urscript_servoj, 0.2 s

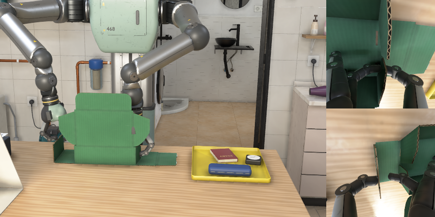R joints 90 39 -121 98 -51 1 57, 500 -184 59, 0 16 -99, -2 99 16, 20, tips 0 -14 121, 23 103 129, 0 23 130, -23 98 133. L joints 78 17 -109 81 -70 -12 64, 520 115 18, 3 10 -99, 1 99 10, 0, tips 0 11 129, 23 -92 138, 0 -6 131, -23 -86 140. Torso joints 893. Base. Camera 2026 310 595, -97 -7 -25, -7 100 1
servoj([1.5659, 0.6733, -2.1102, 1.7133, -0.8940, 0.0145, 0.9934]) # right
rq_move(215) # right
set_thumb([0.000, -0.014, 0.121]) # right
set_index([0.023, 0.103, 0.129]) # right
set_middle([0.000, 0.023, 0.130]) # right
set_ring([-0.023, 0.098, 0.133]) # right
servoj([1.3597, 0.3040, -1.9107, 1.4130, -1.2239, -0.2059, 1.1181]) # left
rq_move(255) # left
set_thumb([0.000, 0.011, 0.129]) # left
set_index([0.023, -0.092, 0.138]) # left
set_middle([0.000, -0.006, 0.131]) # left
set_ring([-0.023, -0.086, 0.140]) # left
set_torso([0.893])
set_base([0.000, 0.000, 0.0000])

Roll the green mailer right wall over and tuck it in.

servoj([1.5602, 0.6709, -2.1105, 1.6971, -0.8878, 0.0253, 0.9836]) # right
rq_move(209) # right
set_thumb([0.000, -0.018, 0.127]) # right
set_index([0.023, 0.102, 0.129]) # right
set_middle([0.000, 0.024, 0.130]) # right
set_ring([-0.023, 0.103, 0.128]) # right
servoj([1.3371, 0.2019, -1.9511, 1.2913, -1.2819, -0.2049, 1.1428]) # left
set_thumb([0.000, -0.006, 0.117]) # left
set_index([0.023, -0.089, 0.140]) # left
set_middle([0.000, 0.022, 0.108]) # left
set_ring([-0.023, -0.082, 0.142]) # left
set_torso([0.891])
set_base([0.000, 0.000, -0.0002])
